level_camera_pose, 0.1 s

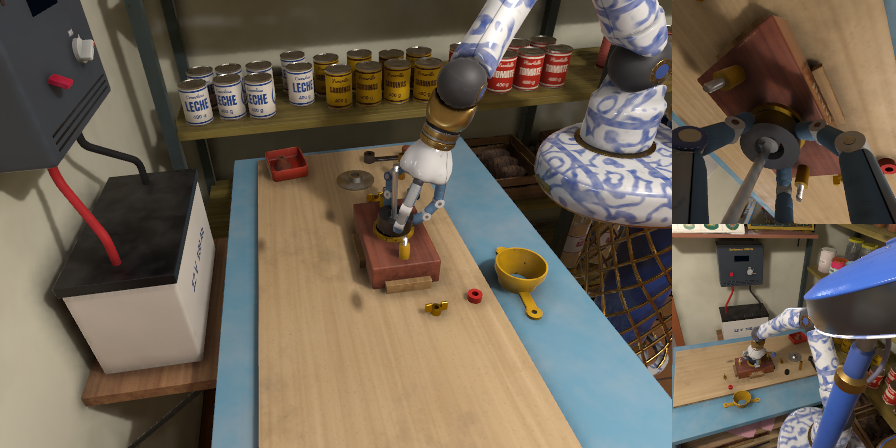R 104 498 685, -31 95 -4, 59 15 -79, 54, tips 0 -42 147, 18 11 147, -36 21 147. Base. Camera 593, -3 60 80, 100 5 0
R526625421469595496559515421054t500500500i500500500m500500500 B500500500

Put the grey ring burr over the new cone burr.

R526626421469595496559515421039t500516496i483490491m518486494
